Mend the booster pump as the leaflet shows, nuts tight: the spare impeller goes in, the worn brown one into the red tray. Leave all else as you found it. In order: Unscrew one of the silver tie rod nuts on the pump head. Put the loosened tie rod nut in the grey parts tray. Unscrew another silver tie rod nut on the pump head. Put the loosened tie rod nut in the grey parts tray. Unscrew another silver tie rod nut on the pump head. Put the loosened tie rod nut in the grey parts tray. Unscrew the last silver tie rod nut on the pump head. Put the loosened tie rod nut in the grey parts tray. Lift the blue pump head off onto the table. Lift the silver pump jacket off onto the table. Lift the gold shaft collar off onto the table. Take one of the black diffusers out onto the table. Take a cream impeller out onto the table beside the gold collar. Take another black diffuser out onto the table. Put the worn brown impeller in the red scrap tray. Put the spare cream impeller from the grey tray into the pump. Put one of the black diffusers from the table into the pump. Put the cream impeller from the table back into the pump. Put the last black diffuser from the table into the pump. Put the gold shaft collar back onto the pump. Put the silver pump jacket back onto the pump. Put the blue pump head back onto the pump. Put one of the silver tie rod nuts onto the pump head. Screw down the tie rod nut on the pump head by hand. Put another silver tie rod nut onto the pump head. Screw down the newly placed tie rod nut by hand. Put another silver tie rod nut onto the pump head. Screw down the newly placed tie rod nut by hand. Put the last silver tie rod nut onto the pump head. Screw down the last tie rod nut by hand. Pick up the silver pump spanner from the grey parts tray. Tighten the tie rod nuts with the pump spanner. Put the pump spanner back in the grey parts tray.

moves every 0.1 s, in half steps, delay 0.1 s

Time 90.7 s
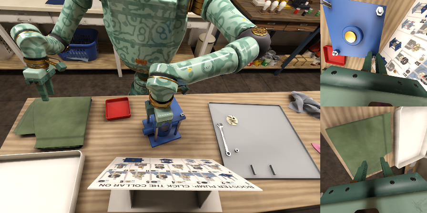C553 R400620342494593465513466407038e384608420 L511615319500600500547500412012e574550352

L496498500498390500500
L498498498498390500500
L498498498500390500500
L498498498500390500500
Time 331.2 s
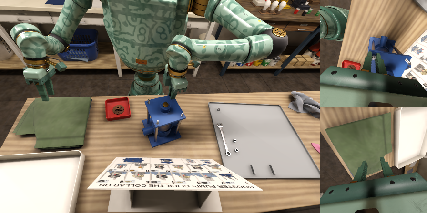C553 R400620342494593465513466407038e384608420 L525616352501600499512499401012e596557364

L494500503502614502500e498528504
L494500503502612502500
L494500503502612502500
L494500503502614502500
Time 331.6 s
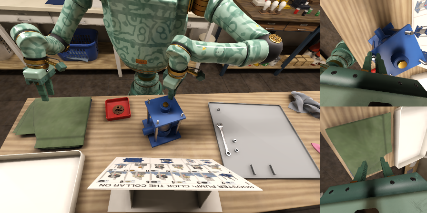C553 R400620342494593465513466407038e384608420 L525616352501600499436500424012e595562364

L494500505502614502500
L494500505502612502500
L496500504502614502500e499530506
L496500504502614502500
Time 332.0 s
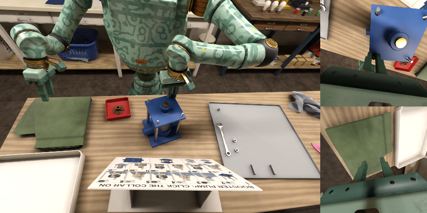C553 R400620342494593465513466407038e384608420 L525616352501600499400501496012e595567365

L496500504502614502500
L496500504502614500500
L498500504502612500500
L498500504502612500500e493532507
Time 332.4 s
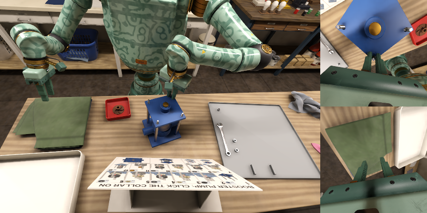C553 R400620342494593465513466407038e383608420 L524616352501600499429501570012e594571366

L498500504502606500500
L498500502502570502500
hold
L498500502500506500500
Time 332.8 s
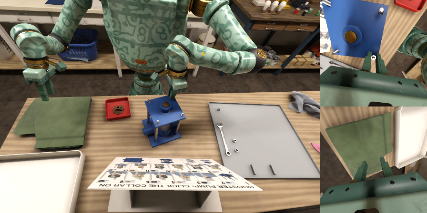C553 R400620342494593465513466407038e383608420 L524616352500600500472500596014e593576367

hold
L500500502500502500514
L500500502500502500511
L502496500500498500500
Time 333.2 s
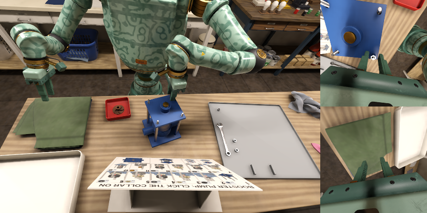C553 R399620342494593465513466407038e383608420 L524616352501600500473501596024e593576367

L515472494500484500500
L535450488500464500500
L560460481500438500500
L580488475500418500500
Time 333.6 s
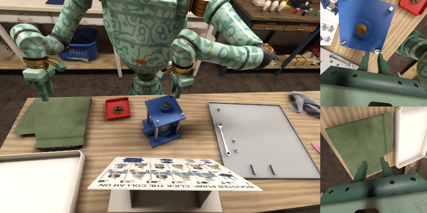C553 R399620342494593465513466407038e383608420 L531609350500600500449501586025e600568369

L591510470500406500500
L593524470500406500500
L591536470500406498500
L591546470500406498500
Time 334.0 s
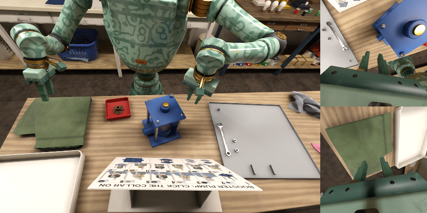C553 R399620342494593465513466407038e384608420 L553615342500600500403500526025e612565381

L591554470498406498500
L591556470498406498500
L591554472498408498500
L591554472498408498500
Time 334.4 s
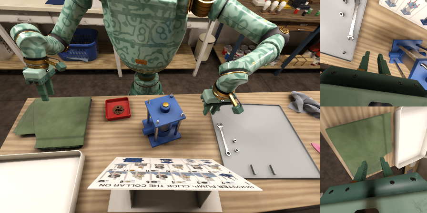C553 R400620342494593465513466407038e383608420 L570625337500600500406500467025e618564390

L591556470498406500500
L589556470500406500500
L589556470500408498500
L589554470498408498500
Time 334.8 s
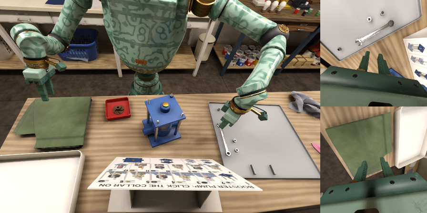C553 R400620342494593465513466407038e383608420 L589637330500600500448500414025e619565393

L586552473498412498500
L576548476498422498500
L556536480498440498500
L537524486498460500500
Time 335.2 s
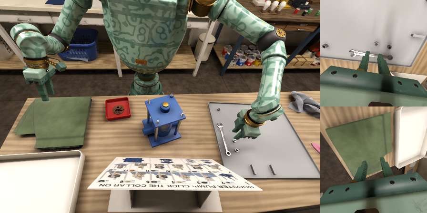C553 R400620342494593465513466407038e384608420 L605647325500600500503500400025e617568392

L515512494500480500500
hold
L500498500
hold
hold
